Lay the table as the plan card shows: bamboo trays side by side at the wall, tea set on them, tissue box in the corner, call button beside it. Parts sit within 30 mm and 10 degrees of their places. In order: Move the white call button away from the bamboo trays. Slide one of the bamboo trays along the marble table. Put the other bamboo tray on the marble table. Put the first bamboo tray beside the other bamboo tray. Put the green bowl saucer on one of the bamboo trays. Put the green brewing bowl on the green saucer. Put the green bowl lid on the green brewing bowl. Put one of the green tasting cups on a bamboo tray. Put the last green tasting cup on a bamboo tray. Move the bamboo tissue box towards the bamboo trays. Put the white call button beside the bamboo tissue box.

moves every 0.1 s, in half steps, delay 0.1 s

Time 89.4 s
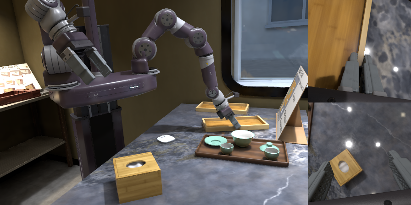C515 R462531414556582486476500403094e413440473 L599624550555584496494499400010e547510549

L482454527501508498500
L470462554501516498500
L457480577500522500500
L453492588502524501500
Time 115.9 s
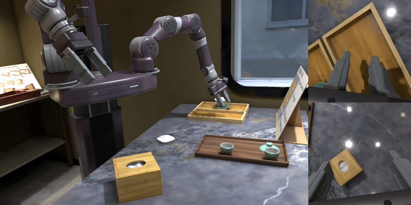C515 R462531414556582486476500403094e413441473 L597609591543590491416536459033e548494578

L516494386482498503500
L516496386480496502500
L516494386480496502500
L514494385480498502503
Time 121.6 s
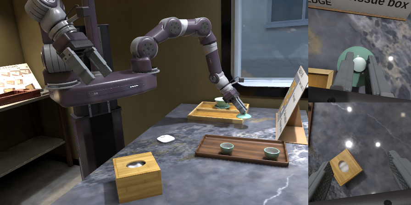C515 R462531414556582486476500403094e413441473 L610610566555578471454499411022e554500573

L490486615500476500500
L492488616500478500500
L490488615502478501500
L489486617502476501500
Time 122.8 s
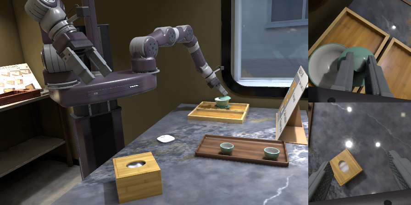C515 R462531414556582486476500403094e413441473 L605602640562579501502499400022e538509601

L497494540503490499500
L498494520
hold
hold
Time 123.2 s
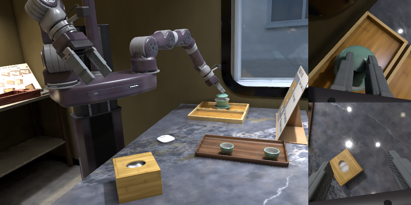C515 R462531414556582486476500403094e413441473 L605602646562578504507500400022e536511602

hold
L499514497
L499530495
L499534495
L499524497500500500500
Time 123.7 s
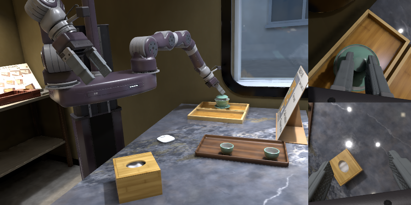C515 R462531414556582486476500403094e413441473 L605606645562578504507500400022e537515602

L498520496
L497516498
L498508499
L498504499500500500512
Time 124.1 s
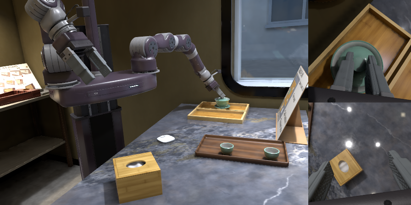C515 R462531414556582486476500403094e413441473 L605610645562578504507500400022e537519602

hold
L499504497
hold
hold
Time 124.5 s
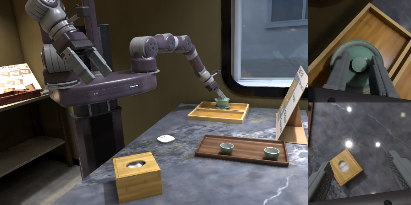C515 R462531414556582486476500403094e413441473 L605611645562578504507499400035e537519602

hold
hold
hold
L493480500
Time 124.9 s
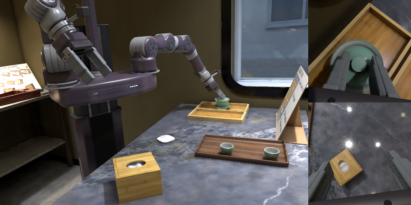C515 R462531414556582486476500403094e413441473 L605611645562578504507500400035e537519602

L488462497
L487454483500504500500
L488462461500510500503
L496478432500516500500
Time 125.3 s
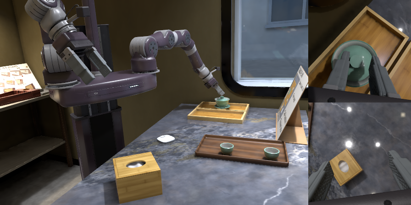C515 R462531414556582486476500403094e413441473 L602603640562578501502500400038e536509602

L503492409500522500503
L504500391500526500500
L505498385500528500503
L504498384500528500500
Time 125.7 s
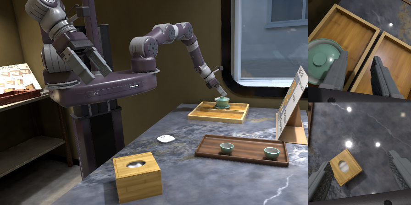C515 R462531414556582486476500403094e413441473 L603603621561579492487501401043e540501596

L505500382498528499503
L505500382498528499500
Re500502500 L504500384500530500503e530480464
L502498385500530500500
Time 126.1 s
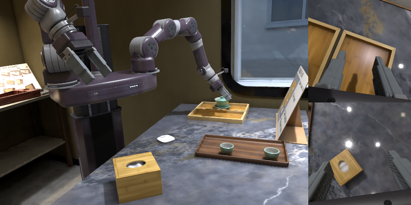C515 R462531414556582486476500403094e413441473 L604603597559579480467501406049e545496588

L502500383497528501503
L502498383497528501500
L501500384498528499503
L502500385500528500500
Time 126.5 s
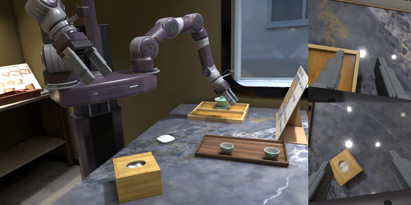C515 R462531414556582486476500403094e413441473 L604603573553579469449500414055e551494578

L502500385500528500503
L501498387498528499500
L500500386498528499503
L501498387498530499500
